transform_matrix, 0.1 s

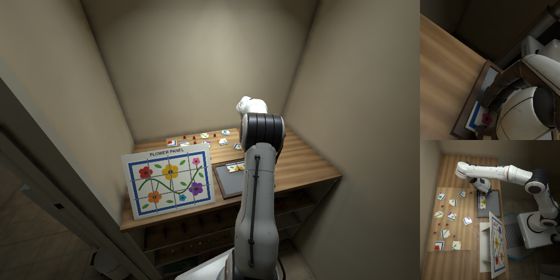R 479 -326 901, 0 0 -100, -99 17 0, 33, tips 20 38 177, 33 91 178, 9 94 178, -15 60 80, -31 59 72. Base. Camera 21 122 1517, 72 -30 -62, -39 -92 0
matrix: -0.169 -0.986 -0.004 0.479 -0.986 0.169 -0.002 -0.326 0.003 0.003 -1.000 0.901; gripper: 0.033; thumb: 0.020 0.038 0.177; index: 0.033 0.091 0.178; middle: 0.009 0.094 0.178; ring: -0.015 0.060 0.080; little: -0.031 0.059 0.072
base: 0.000 0.000 0.000

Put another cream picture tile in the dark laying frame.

matrix: -0.166 -0.986 -0.002 0.480 -0.986 0.166 -0.003 -0.326 0.003 0.001 -1.000 0.901; gripper: 0.038; thumb: 0.021 0.035 0.177; index: 0.033 0.098 0.178; middle: 0.009 0.098 0.177; ring: -0.015 0.058 0.087; little: -0.030 0.057 0.078
